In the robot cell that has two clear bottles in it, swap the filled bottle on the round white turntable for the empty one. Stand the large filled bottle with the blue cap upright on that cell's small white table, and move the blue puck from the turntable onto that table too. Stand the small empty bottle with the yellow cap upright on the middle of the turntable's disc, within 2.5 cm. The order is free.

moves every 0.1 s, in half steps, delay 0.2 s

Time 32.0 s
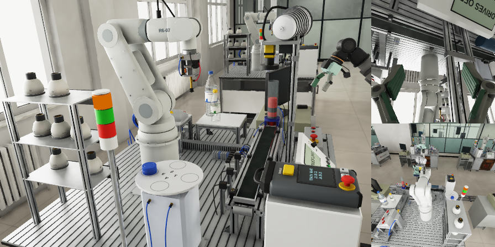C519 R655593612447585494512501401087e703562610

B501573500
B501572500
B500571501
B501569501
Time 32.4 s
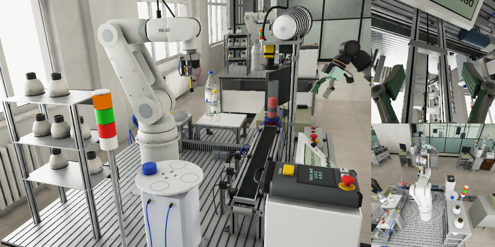C519 R644593582447585494512501401087e691562580

B501567500
B500563500
B501560501
B501555501
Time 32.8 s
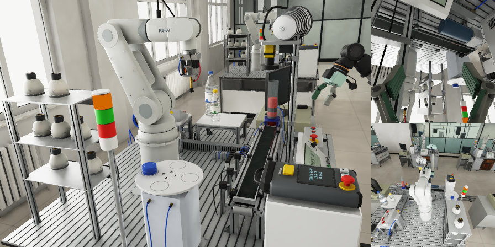C519 R633593554447585494512501401087e680562552

B500550500
B500545500
B501540500
B501534500
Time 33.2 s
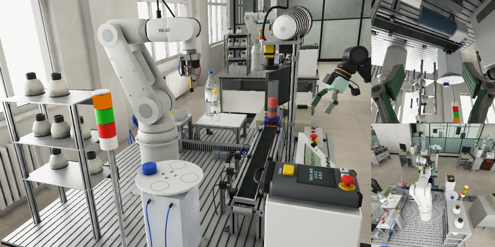C519 R624593531447585494512501401087e671562529

B500527500
B500520501
B500514501
B500507500
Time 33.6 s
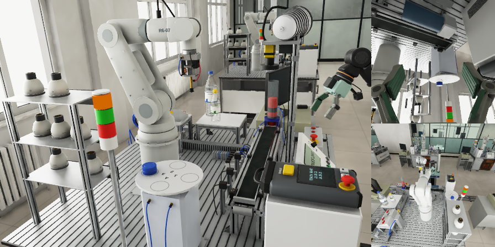C519 R619593516447585494512501401087e666562515

R501500501
hold
hold
hold
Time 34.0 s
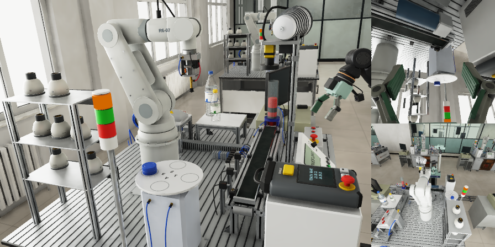C519 R617593513447585494512501401087e665562511

R484502496
R464504494
R436506490500502500500
R412508486
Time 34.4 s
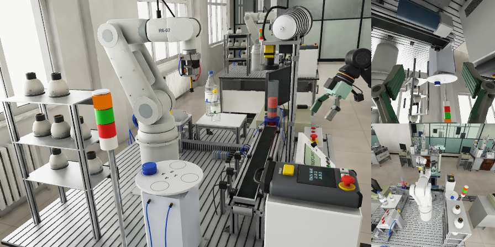C519 R617593513447585494512501401087e664562511

R390510480500504500500
R377512476
R372512476500504500500
R370512475
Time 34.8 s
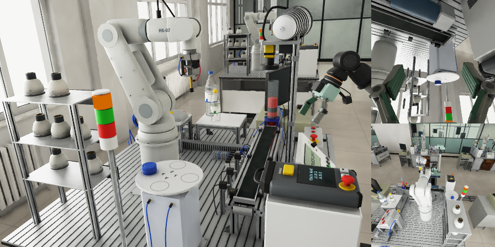C519 R603594511447585495511501401087e652562510

R369512477500502500500
R369512477500502500500
R369512477500504500500
R369512477
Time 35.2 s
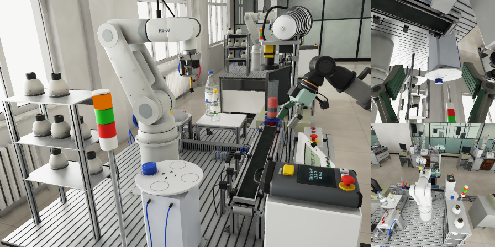C519 R581597507448585496509501400087e631562506

R369514477499504499500
R369514477
R369512477500502500500
R369512477500502500500
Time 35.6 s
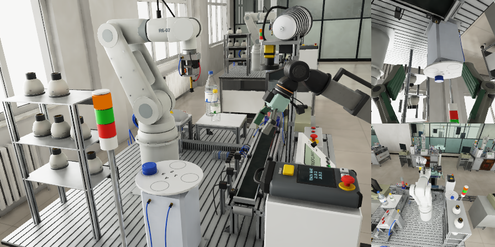C519 R555599502449586496507500400087e603563502

R369512477500504500500
R369514477
R369512477500504500500
R370512475
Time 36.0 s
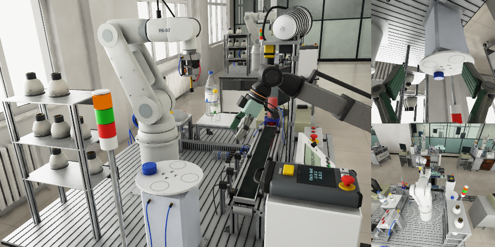C519 R532602499449586497505500400087e581563498

R370512475500502500500
R369514477500504500500
R370512478
R369514477500504500500
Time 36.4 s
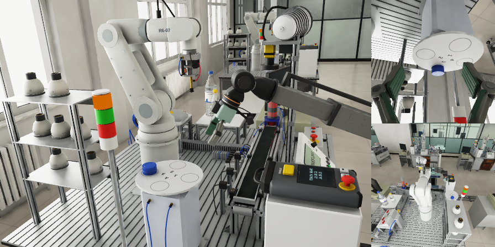C519 R512604495449586498504500400087e564564495

R370516478
R372520479500502500500
R379528483500502500500
R389532487
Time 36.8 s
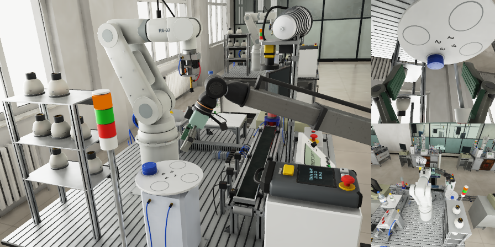C519 R489606491450586499502500400087e541565491

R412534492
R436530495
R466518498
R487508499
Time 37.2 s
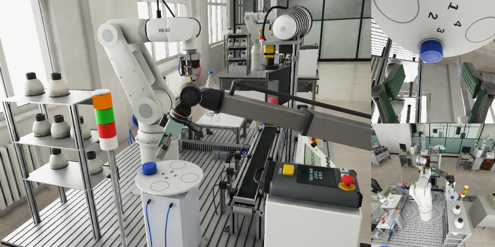C519 R469611489450587500501500400087e522569489

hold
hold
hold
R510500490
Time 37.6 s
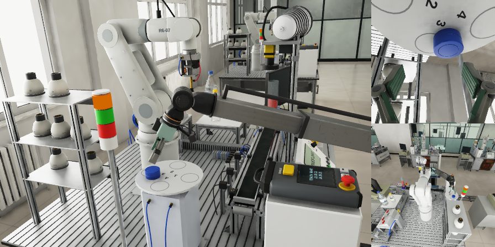C519 R465614489450587500501500400087e518571489

R519500479500498500500
R529500469500496500500
R528500466
R520502475
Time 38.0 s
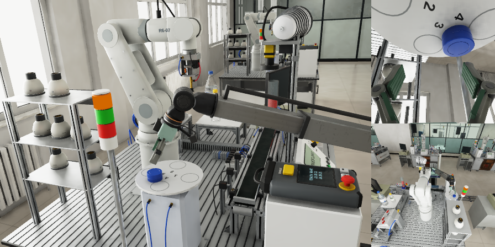C519 R466614487450586500501500400087e519571488

hold
R503500497
hold
hold
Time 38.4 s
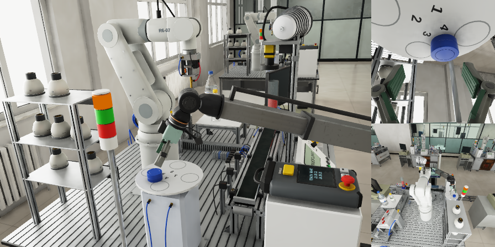C519 R470614483450586499502500400087e523572484

R503500497500494500500
R505500491500488500500
R509500487500478500500
R511498483501474499500
R511498483501474499500
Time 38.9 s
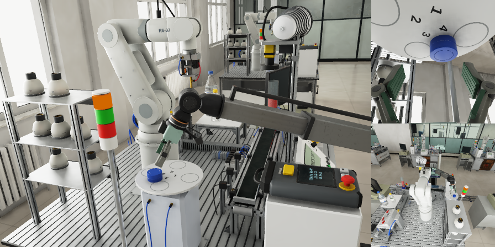C519 R471614482450586497507500400087e524572484

R509498484500478500500
R507500490
hold
R501500499499498499500
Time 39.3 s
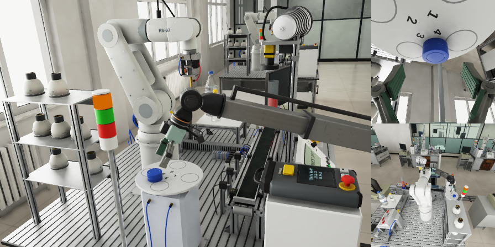C519 R472614479451587490520501402087e524571485

hold
hold
R491514497500500500497
R484528496
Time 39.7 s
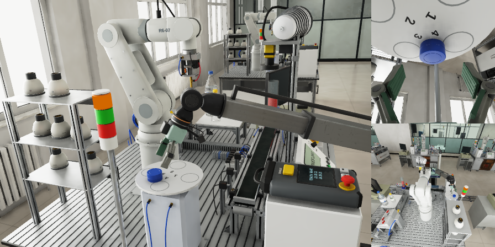C519 R473614479452587488523500403087e524571486

R474542495
R472548495500502500494
R474544495
R479536494
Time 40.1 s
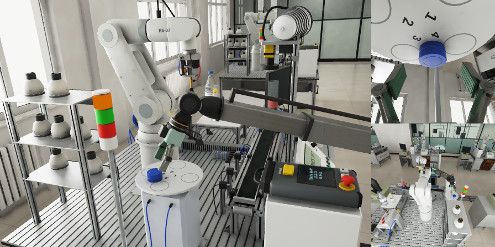C519 R471617478452587488523500403084e522575485

R487524496
hold
hold
R500500500500500500460
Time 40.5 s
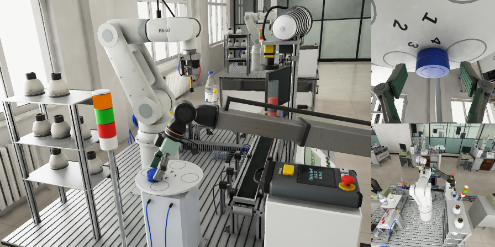C519 R467624477452587489522500402080e519581484

R500500500500500500460
R500500500500500500460
hold
R500500500500500500460
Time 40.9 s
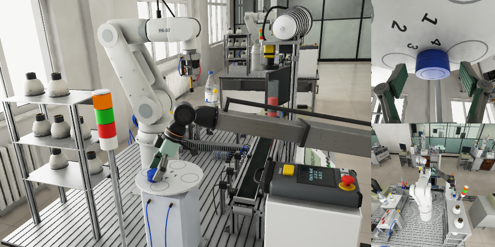C519 R467625477452587489522500402075e518581484

R500500500500500500490
R500500500500500500490
R500500500500500500490
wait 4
R501484501
R504466501
R517442505
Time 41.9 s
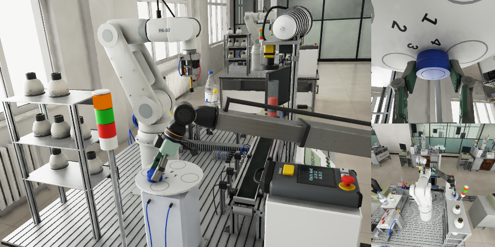C519 R467625477452587489522500402050e519581484

R534432510500502500500
R561440516500504500500
R587456524500508500500
R609476530500508500500
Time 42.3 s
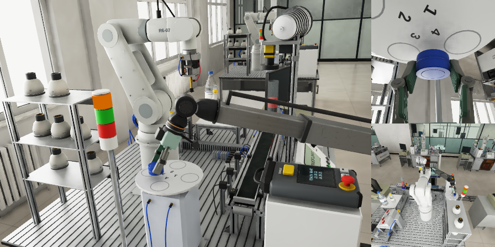C519 R469617478452587489522500402050e521574485

R620486532500510500500
R627492533500510500500
R629496535500512500500
R629496535500512500500
